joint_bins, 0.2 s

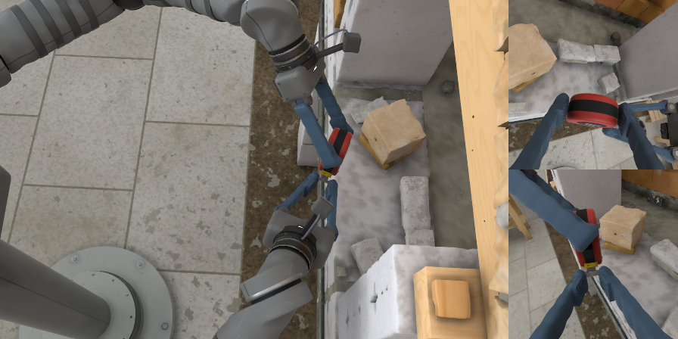R joints 68 19 -54 85 -120 64 -30, 671 96 1104, 36 79 -49, 91 -41 -1, 17. L joints 83 43 -61 86 -112 80 3, 695 157 1149, 46 -56 -69, -37 -83 42, 70. Camera 547 -218 1934, 1 39 -92, 100 -1 0

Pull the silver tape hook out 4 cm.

124 134 132 136 127 132 127 1 128 128 128 128 128 128 128 130
